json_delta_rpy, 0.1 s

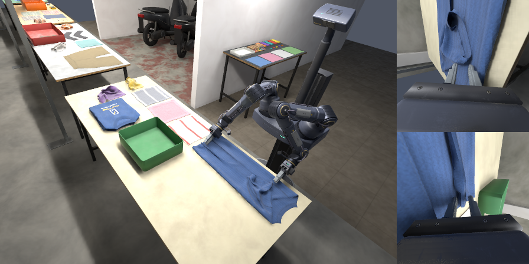R 560 -265 35, 81 0 -58, 58 0 81, 26. L 441 225 38, 81 0 -58, -58 0 -81, 26. Base. Camera 1363 493 1045, -53 -56 -64, -77 64 8

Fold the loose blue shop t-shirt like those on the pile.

{"right": {"position": {"x": -4.2, "y": 0.8, "z": -0.2}, "rotation": {"roll": 0.3, "pitch": 0.7, "yaw": 0.0}}, "left": {"position": {"x": -3.9, "y": -0.4, "z": 0.5}, "rotation": {"roll": 0.0, "pitch": 0.5, "yaw": 0.5}}}
